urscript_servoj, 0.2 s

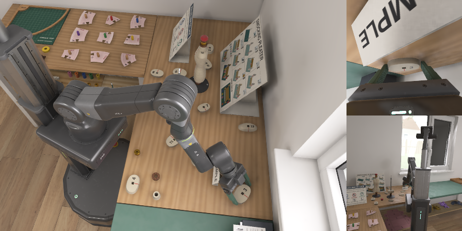R joints -8 68 84 -131 16 147, 736 88 16, 63 -13 -77, 20 98 0, 90. Torso joints 502. Base. Camera 634 -337 1096, -25 48 -84, 88 47 1
servoj([-0.1350, 1.1908, 1.4725, -2.2873, 0.2841, 2.5707])
rq_move(46)
set_torso([0.502])
set_base([0.000, 0.000, 0.0000])

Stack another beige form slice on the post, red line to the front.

servoj([-0.1343, 1.1905, 1.4725, -2.2883, 0.2837, 2.5717])
rq_move(79)
set_base([0.000, 0.000, -0.0001])
